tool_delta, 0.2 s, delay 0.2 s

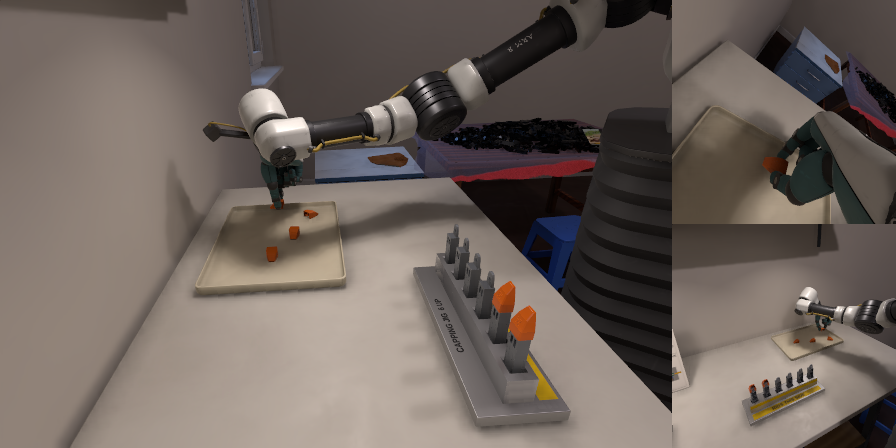R -135 319 776, 1 100 -2, 6 1 100, 6, tips 15 31 124, 16 61 125, 7 44 66, -10 40 59, -21 40 53. Base. Camera 366, -2 44 90, 100 4 0

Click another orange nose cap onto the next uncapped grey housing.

R482426481529479456494t505530487i506468485m500501497r499502498l500501499 B500500500
